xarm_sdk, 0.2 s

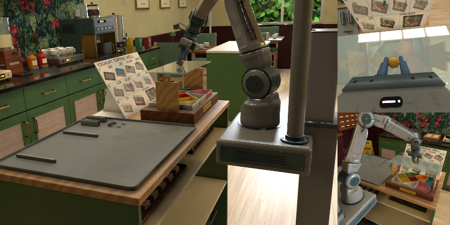R 494 -303 245, 41 3 -91, 1 -100 -2, 29. Base. Camera -136 1302 493, 38 -88 -28, -92 -39 -4
arm.set_servo_cartesian([493.6, -302.6, 245.4, -178.5, -24.0, 0.2])
arm.set_gripper_position(227)
base.move(0.0, 0.0, 0.0)

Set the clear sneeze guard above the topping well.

arm.set_servo_cartesian([493.7, -301.6, 244.3, -178.5, -24.1, 0.3])
arm.set_gripper_position(130)
